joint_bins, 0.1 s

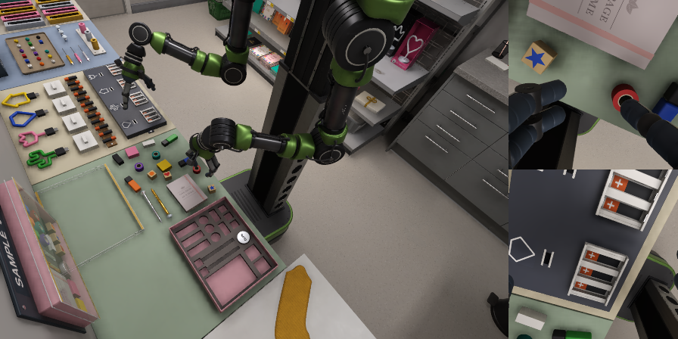R joints 32 -6 117 34 -90 124, 422 -360 958, 0 0 -100, -87 -50 0, 126, tips 0 -75 146, 12 74 147, -12 74 147. L joints -26 -18 122 23 -72 142, 347 45 924, 0 1 -100, 46 -89 -1, 44, tips 0 31 145, 12 -30 147, -12 -30 147. Torso joints 730. Base. Camera 612 554 1730, -43 -41 -80, -83 54 16

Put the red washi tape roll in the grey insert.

128 128 128 128 128 128 255 128 128 128 128 128 128 128 128 128 125 130 124 126 132 131 88 128 128 128 128 128 128 128 128 128 128 128 128 128
